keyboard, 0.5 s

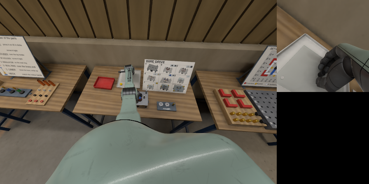R -97 801 759, -1 100 0, 7 0 100, 22, tips 19 36 148, 31 77 149, 8 77 150, -13 48 79. Base. Head -26 56. Camera 828, 0 83 56, 100 0 0

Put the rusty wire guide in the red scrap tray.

> r36
